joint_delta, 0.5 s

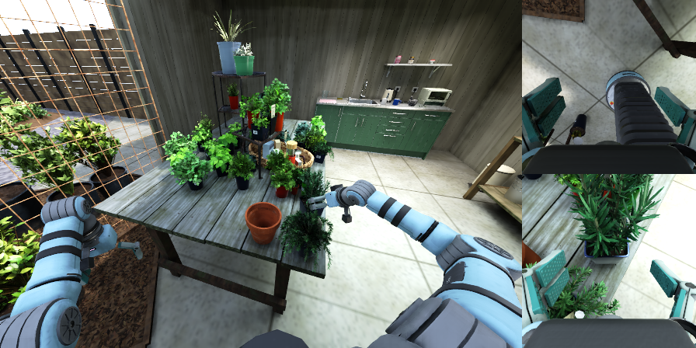R joints -1 71 98 51 -55 29, 451 -532 191, 63 -20 -75, -28 -96 2, 111. L joints 64 0 44 0 -108 0, 551 211 173, 0 0 -100, 0 -100 0, 120. Torso joints 493. Camera 97 -43 693, 73 -39 -55, -47 -88 0

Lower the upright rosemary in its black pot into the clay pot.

R477501489510542498500 L500500499499501500500
